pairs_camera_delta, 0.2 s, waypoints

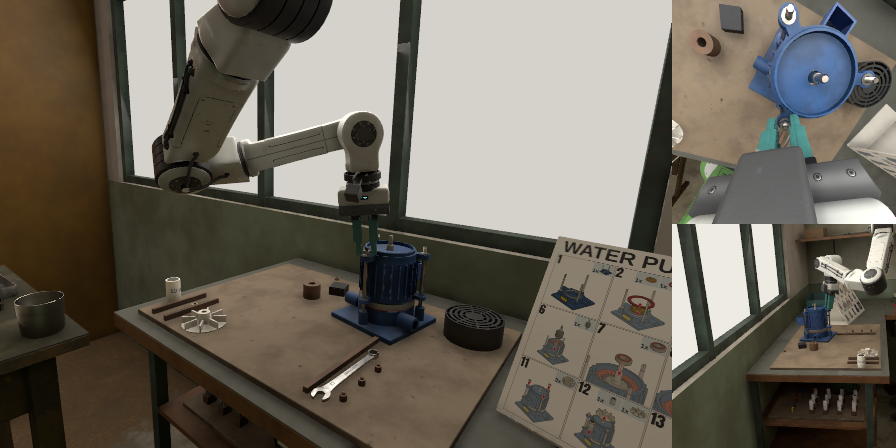R 60 46 752, 7 95 30, 99 -5 -9, 19. Base. Camera 378, 4 -98 -20

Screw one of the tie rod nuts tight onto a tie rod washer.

position x=+1 y=+0 z=-1 rotation rx=-1.4 ry=-24.9 rz=-8.3 grip=-1 | base forward=+0 left=+0 turn_left=+0.0
